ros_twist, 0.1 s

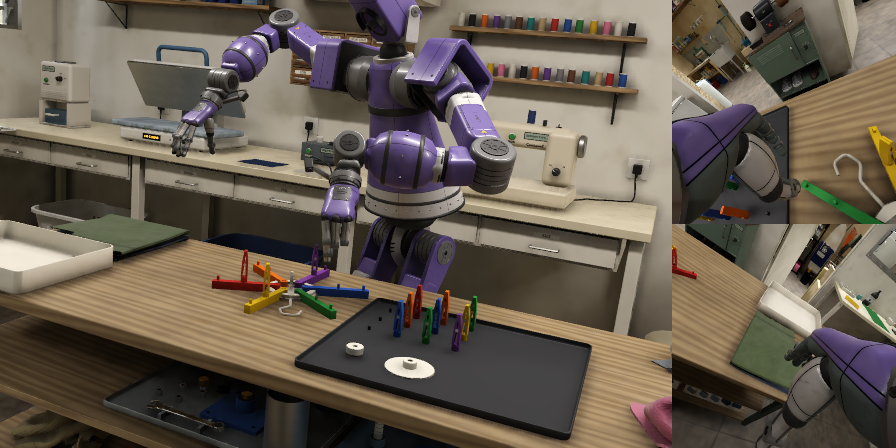R 371 -389 222, 0 0 -100, 95 30 0, 96, tips 15 -12 123, 21 106 124, 4 106 125, -13 107 122. L 461 325 126, 2 2 -100, -69 -73 -3, 21, tips 15 -22 124, 15 -72 125, 7 -43 74, -10 -40 66. Base. Camera 1321 1366 489, -63 -75 -22, -78 62 9

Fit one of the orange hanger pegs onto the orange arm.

right_twist: {linear: {x: 0.000, y: 0.000, z: 0.000}, angular: {x: 0.00, y: 0.00, z: 0.00}}
right_gripper: {position: 0.096}
right_thumb: {thumb_x: 0.000, thumb_y: 0.000, thumb_z: 0.000}
right_index: {index_x: 0.000, index_y: 0.000, index_z: 0.000}
right_middle: {middle_x: 0.000, middle_y: 0.000, middle_z: 0.000}
right_ring: {ring_x: 0.000, ring_y: 0.000, ring_z: 0.000}
left_twist: {linear: {x: -0.155, y: 0.205, z: -0.001}, angular: {x: -0.02, y: 0.05, z: -0.49}}
left_gripper: {position: 0.021}
left_thumb: {thumb_x: 0.000, thumb_y: 0.000, thumb_z: 0.000}
left_index: {index_x: 0.000, index_y: 0.000, index_z: 0.000}
left_middle: {middle_x: 0.000, middle_y: 0.000, middle_z: 0.000}
left_ring: {ring_x: 0.000, ring_y: 0.000, ring_z: 0.000}
cmd_vel: {linear: {x: 0.000, y: 0.000}, angular: {z: 0.00}}
